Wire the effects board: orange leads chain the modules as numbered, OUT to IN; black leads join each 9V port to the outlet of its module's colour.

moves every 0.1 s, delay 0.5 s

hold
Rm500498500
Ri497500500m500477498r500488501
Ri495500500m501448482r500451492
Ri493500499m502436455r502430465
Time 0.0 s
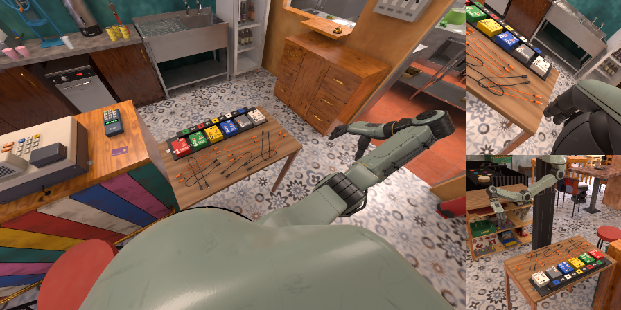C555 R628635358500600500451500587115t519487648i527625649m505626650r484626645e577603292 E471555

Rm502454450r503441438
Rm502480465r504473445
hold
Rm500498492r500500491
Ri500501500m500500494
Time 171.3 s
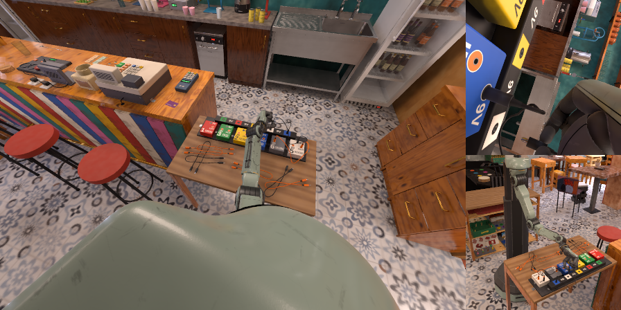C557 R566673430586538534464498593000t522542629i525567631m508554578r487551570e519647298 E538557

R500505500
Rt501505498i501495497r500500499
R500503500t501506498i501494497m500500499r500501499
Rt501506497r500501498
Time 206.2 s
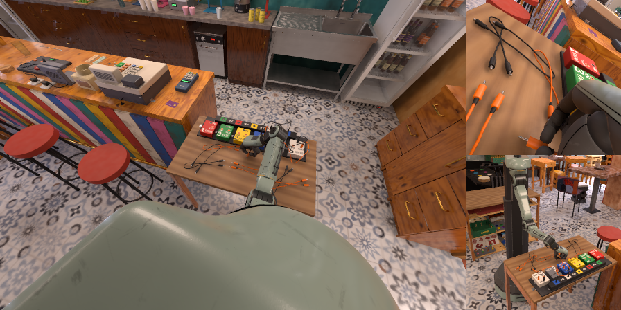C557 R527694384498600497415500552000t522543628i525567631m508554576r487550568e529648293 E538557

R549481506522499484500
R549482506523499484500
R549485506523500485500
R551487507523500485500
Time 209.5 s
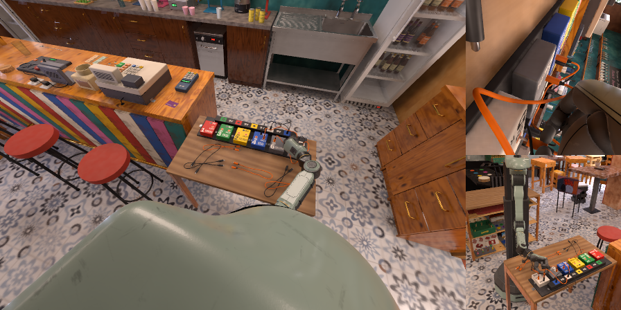C557 R596681398549534580415498553000t522543628i525567631m508554576r486552567e538654273 E538557

Rt503522488i504479486m500500502
Rt504525485i505476483m500500501
R500501500m500500499r500500499
R500502499t504525484i505475482
R500504499
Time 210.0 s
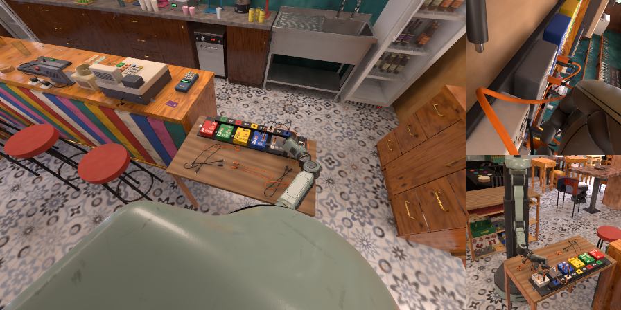C556 R596681398549534580415498553000t522543628i525567631m508554576r486552567e538654273 E538557

R501507499
R501509499
R500510499
R500513499
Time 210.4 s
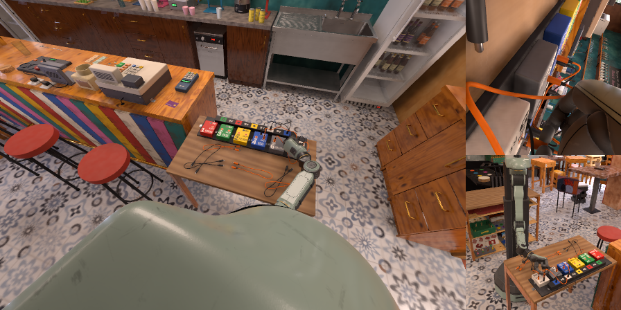C557 R596681398549533580415498553000t522543628i525567631m508554577r487551569e538654273 E538557

R500513500
R500512499
hold
R500512499
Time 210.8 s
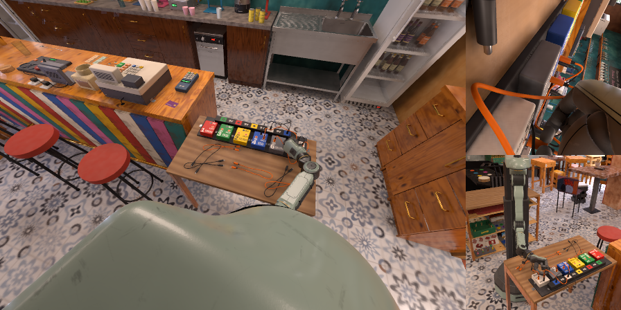C556 R596683398549533581415498553000t522544628i524567632m508554576r487551568e538654273 E538557

hold
hold
R500509499t505522487i505477484m500500501r500500501
R500506499t504510495i503490492m500499506r500499505
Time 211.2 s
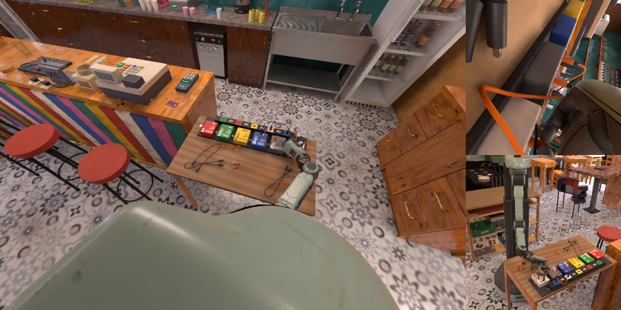C556 R597684398549533581415498553000t521544628i524567632m508554576r487551568e539654274 E538557

R500503499t503495499i500506497m500499510r500500508
R500501499t502489502i498512499m499501509r500498510
Rt502488503i497512500m499500507r500498508
R500498500t500489501i498508501m500500505r500498504
Rt500493500m500500502
Rt500496499i500501500m500500501
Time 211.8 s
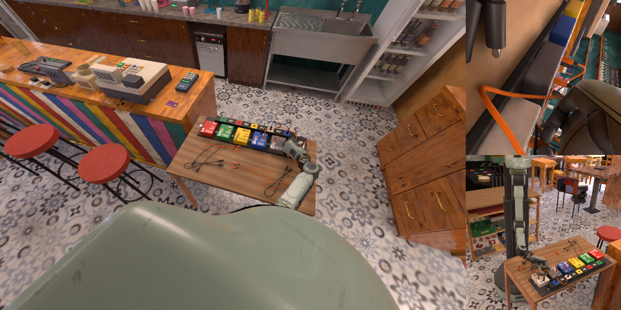C556 R596684398549533580415498553000t521544628i526568631m508553580r487550571e539654273 E538557

hold
Rt500499500
Rt500501500
Ri500499500
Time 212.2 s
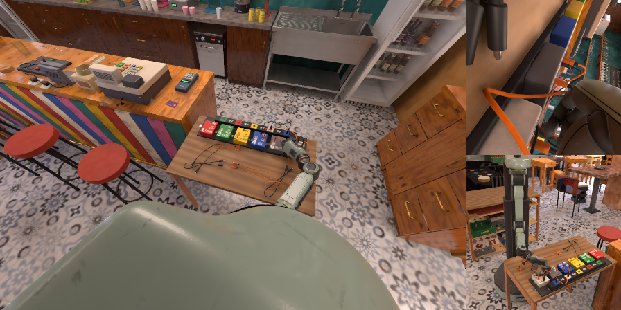C556 R596685397549534580415498553016t523532629i523580631m508553589r487548580e538654273 E538557

Rt499500500
R499498498t499503500i500495500
R497495495t500504500
R494488492498500502500
R492481491495500504500t500503500i500499500
R492474492491501506500t500501500
R492469493487502508500t500503499i501494498m500500499r500500499
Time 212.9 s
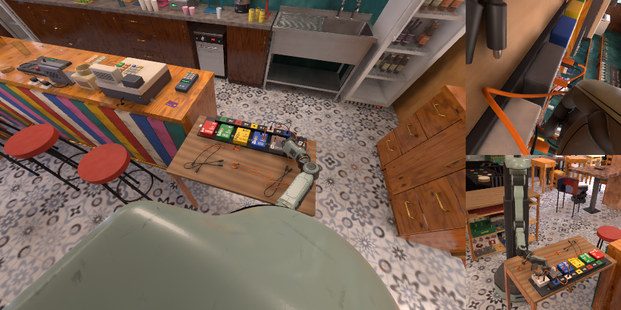C557 R596685397549534580415498553016t523531628i523580631m508553589r487548580e538654273 E538557

R487469495485502509500t500499500i500499500m500499500r500500501
R476474498483502510500t500501500i500498500r500500501
R463482501483503510500t500500501i500503501m500500501
R451492504485503509500i500502500
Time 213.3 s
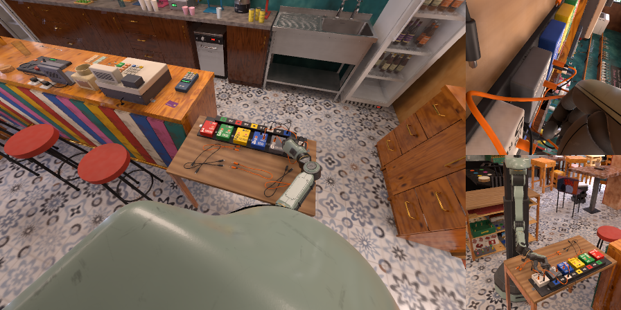C557 R594680394548538579415498553010t522535628i523576631m508553589r487548580e536656270 E538557

R443500506487502508500
R442502506487502508500
R442502506487502508500
R443502506487502508500
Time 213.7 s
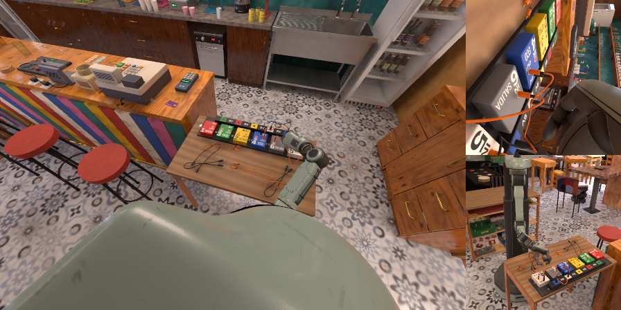C556 R587668391544560567417499556008t522536628i524574630m508552589r487548580e537654274 E538557

R443502506487502508500
R443502507487501508500
R443503506487501508500
R443503506487501509500
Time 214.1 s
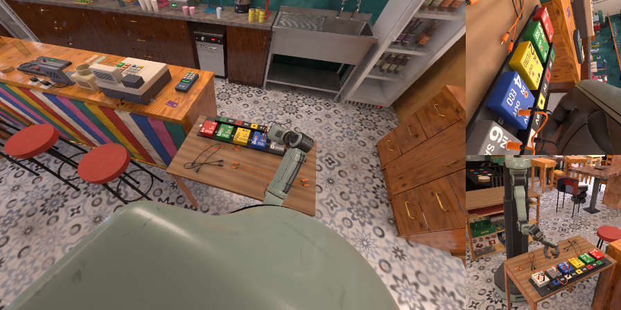C557 R563667392538578550419501559008t522537629i524576630m508552590r487548580e531654279 E538557

R443503506487501509500
R443502506487501508500
R445502506488501508500
R447503506489501508500
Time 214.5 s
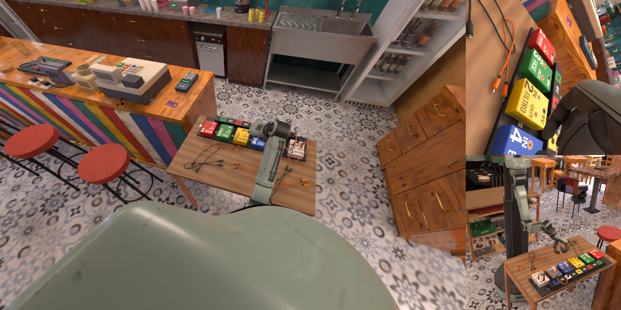C557 R537669394530590532421505561008t522537629i524576630m508552590r487548580e525652287 E538557

R456503505490501507500
R470501503493501505500
R484500502497500503500
R494501500
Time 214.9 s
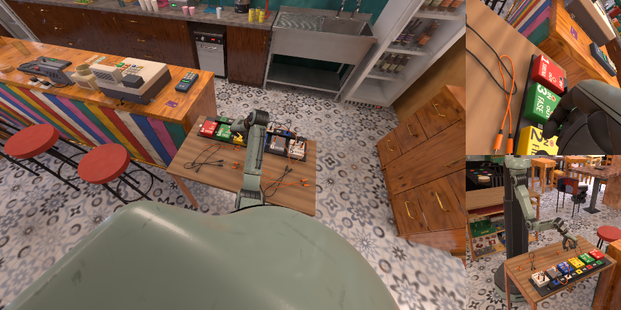C557 R511671395519597512422508562008t522537629i524576630m508552590r487548580e518647296 E538557

hold
hold
hold
R502503495499503502500
